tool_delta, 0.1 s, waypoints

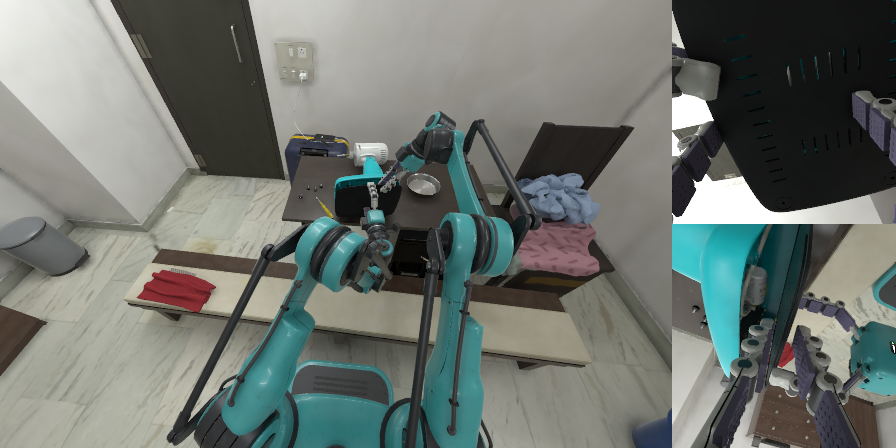R 176 574 666, -47 88 4, 8 9 -99, 20. L 122 629 664, -7 0 100, -1 100 0, 116. Camera 766, 0 77 64, 100 0 0

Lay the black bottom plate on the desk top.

R500500500500501500480 L501502501499500500500
